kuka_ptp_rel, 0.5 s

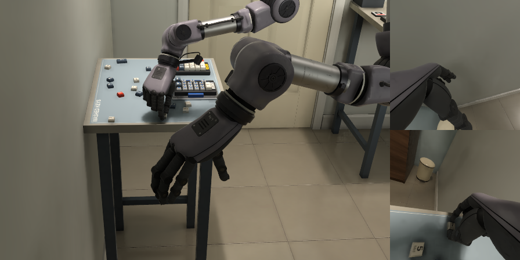R joints -13 1 96 31 -59 -54, 357 -201 16, 0 0 -100, 72 70 0, 10, tips 15 29 125, 22 64 126, 5 43 74, -11 40 66, -27 38 59. L joints 1 25 109 21 -71 8, 487 386 215, 0 0 -100, -100 0 0, 96, tips 15 12 123, 26 -105 124, 5 -106 125, -16 -106 122, -40 -102 103. Torso joints 627. Base. Camera 724 992 700, -32 -80 -51, -94 35 4

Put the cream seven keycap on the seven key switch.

R: GRIP(0.0)
R: SET_thumb({thumb_x 0.8, thumb_y 7.5, thumb_z -1.6})
R: SET_index({index_x 0.4, index_y -8.2, index_z -2.4})
R: SET_middle({middle_x 0.0, middle_y 0.0, middle_z -1.1})
R: SET_ring({ring_x 0.3, ring_y -0.5, ring_z -1.5})
